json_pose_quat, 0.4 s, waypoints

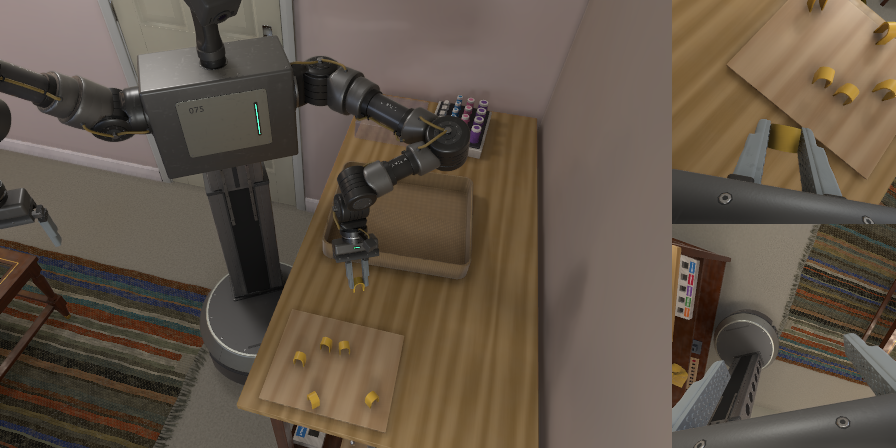R 432 -428 470, 0 0 -100, 0 -100 0, 110. L 485 240 146, 50 -4 -87, -8 -100 1, 27. Base. Camera 1153 -28 1194, -63 19 -75, 29 96 1
{"right": {"position": [0.432, -0.428, 0.470], "rotation": [0.001, 1.000, 0.001, -0.001], "gripper": 0.110}, "left": {"position": [0.485, 0.240, 0.146], "rotation": [0.013, 0.965, -0.037, 0.258], "gripper": 0.027}, "base": [0.000, 0.000, 0.000]}

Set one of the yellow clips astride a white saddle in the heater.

{"right": {"position": [0.432, -0.427, 0.471], "rotation": [0.002, 1.000, 0.001, 0.000]}, "left": {"position": [0.455, 0.397, 0.145], "rotation": [-0.037, 0.956, 0.141, 0.256], "gripper": 0.021}}
